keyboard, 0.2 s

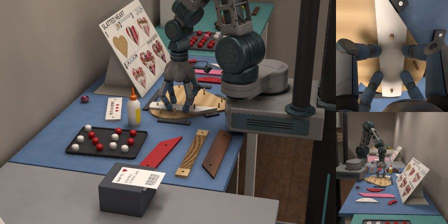R 29 751 1722, 0 100 -1, -87 0 -49, 57, tips 0 -38 155, 38 0 156, 0 37 156, -39 0 156. Base. Camera 783, -1 41 91, 100 1 0

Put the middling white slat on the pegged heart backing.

> z21 thumb 0 -17 3 index 23 0 5 middle 0 23 5 ring -23 0 5
